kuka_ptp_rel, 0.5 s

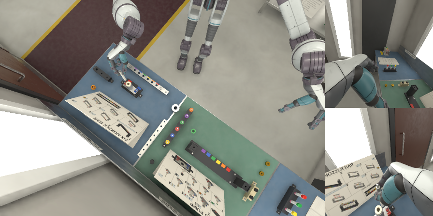R joints 33 51 -11 125 17 -90 109, 685 -409 1098, 61 24 -76, 36 -93 -1, 0, tips 23 44 153, 25 71 154, 9 56 79. L joints 52 48 -9 114 19 -101 97, 743 483 1236, 62 -16 -77, -26 -97 -1, 119, tips 21 14 152, 30 -130 154, 6 -130 154. Torso joints 530. Base. Camera 990 -75 2014, -18 -6 -98, -25 97 -1

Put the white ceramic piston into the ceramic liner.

R: PTP_REL {A1 1.83, A2 -2.32, A3 -4.14, A4 -2.01, A5 -3.09, A6 -0.21, A7 0.22}
L: PTP_REL {A1 -0.03, A2 0.00, A3 0.00, A4 0.11, A5 -0.02, A6 -0.07, A7 0.03}
